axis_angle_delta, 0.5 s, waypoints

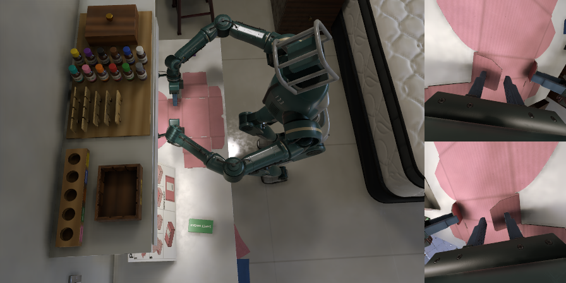R 581 -96 49, 5 48 -88, 1 -88 -48, 40. L 583 58 49, 3 -49 -87, -3 -87 49, 40. Base. Camera 459 689 1514, -3 -35 -93, -100 6 1

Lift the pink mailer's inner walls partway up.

right position: -1.5 -4.9 4.0; rotation: -1.00 0.10 -0.02 15.0; gripper: 5.2
left position: -1.5 4.9 4.0; rotation: 1.00 0.07 0.02 15.1; gripper: 4.8
base: 0.0 0.0 0.0
